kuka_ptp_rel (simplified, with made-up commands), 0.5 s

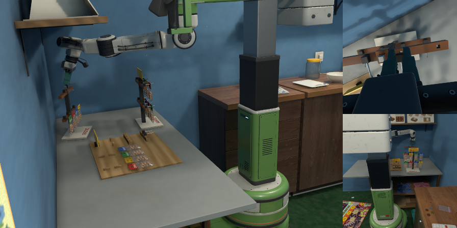R joints 14 85 80 47 -66 -79 -46, 895 -447 1109, 33 -9 -94, -27 -96 0, 13. Torso joints 546. Base. Camera 899 1550 1459, -29 -91 -29, -95 31 -6

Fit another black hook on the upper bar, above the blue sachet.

PTP_REL {A1 0.47, A2 -1.27, A3 0.58, A4 -1.20, A5 0.47, A6 1.64, A7 0.29}
GRIP(7.8)
SET_torso({t1 6.5})
